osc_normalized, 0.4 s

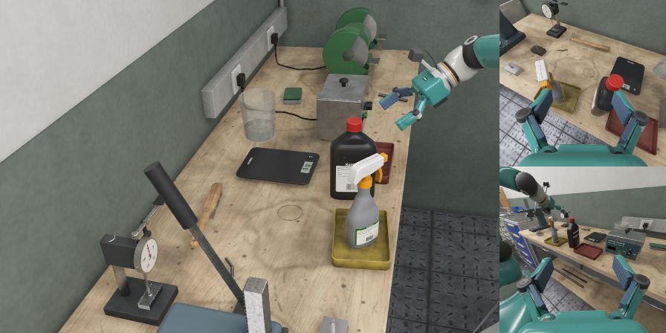R 416 -70 262, 15 99 -7, 99 -15 0, 96. L 320 443 271, 28 78 -56, 94 -34 0, 96. Camera -501 1176 832, 77 -35 -53, -45 -89 -8

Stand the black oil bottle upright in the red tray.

[0.000, 0.000, 0.000, 0.000, 0.000, 0.000, -1.00, 0.217, -0.275, -0.068, -0.016, 0.003, -0.299, -1.00]
